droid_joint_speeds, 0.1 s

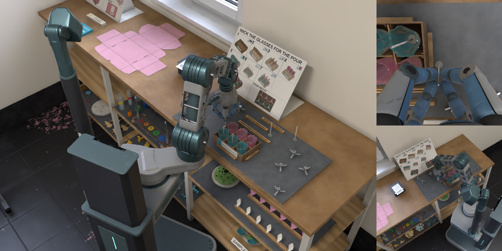R joints 52 -51 11 119 0 51 -23, 490 -131 86, 0 0 -100, 92 38 0, 13, tips 0 -16 157, 16 0 158, 0 16 158, -16 0 157. Torso joints 540. Base. Camera -783 -666 1385, 62 35 -70, 46 -89 -4

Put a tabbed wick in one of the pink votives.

[0.00, 0.00, -0.01, 0.01, 0.00, 0.00, 0.00, 0.92, 0.000, 0.000, 0.000, 0.000, 0.000, 0.000, 0.000, 0.000, 0.000, 0.000, 0.000, 0.000, 0.000, 0.000, 0.000, 0.00]
